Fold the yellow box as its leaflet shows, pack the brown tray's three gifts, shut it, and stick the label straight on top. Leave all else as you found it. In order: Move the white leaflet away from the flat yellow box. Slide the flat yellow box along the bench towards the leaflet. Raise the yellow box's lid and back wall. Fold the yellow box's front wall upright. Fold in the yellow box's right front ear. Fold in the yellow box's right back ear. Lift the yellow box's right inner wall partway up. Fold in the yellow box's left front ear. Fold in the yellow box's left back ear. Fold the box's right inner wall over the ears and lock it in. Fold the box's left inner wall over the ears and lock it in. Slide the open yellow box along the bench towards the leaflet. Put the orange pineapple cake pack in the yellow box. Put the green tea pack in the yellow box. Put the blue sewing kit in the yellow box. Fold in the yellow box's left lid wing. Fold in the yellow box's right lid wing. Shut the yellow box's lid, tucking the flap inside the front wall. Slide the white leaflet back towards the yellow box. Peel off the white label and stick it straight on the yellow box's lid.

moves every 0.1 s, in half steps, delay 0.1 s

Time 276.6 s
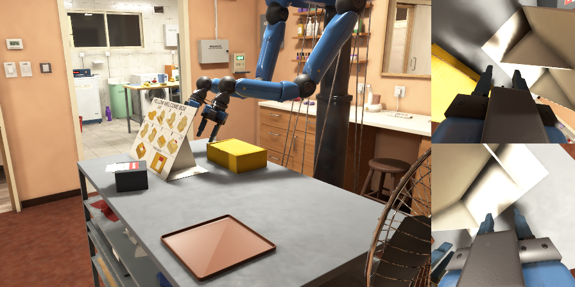C515 R460583639453582467488531594045e559543693 L486583588456589489415463538045e591534605

R417478518518458560500 L465488507441536513500
R420476518517462557500 L465488507439536512500
R452484512513478537500 L464486506438534514500
R485496504 L466488505445532514500
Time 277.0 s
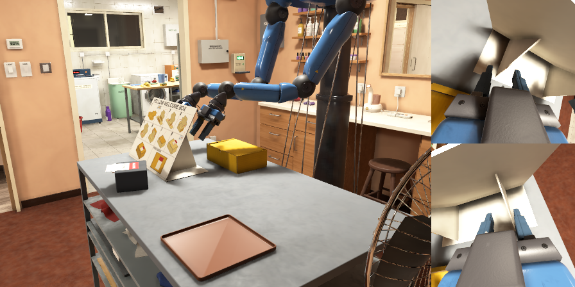C515 R440578643431559458449502586045e556542695 L477580590439570462437486576045e592535612

L481492506467520508500
hold
L501500498499500502500
hold
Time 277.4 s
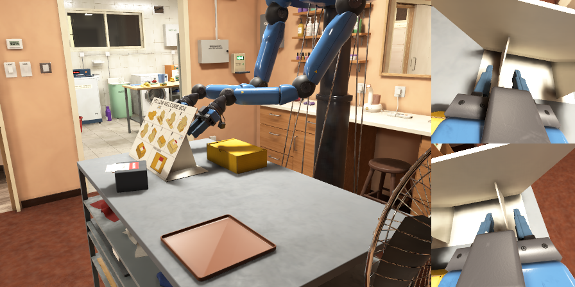C515 R439578643430558458448500585045e556542695 L473579590431558457447501585045e593535613

hold
R486510492500498500500 L488510493
R473522483 L475520484
R468526479 L468522479
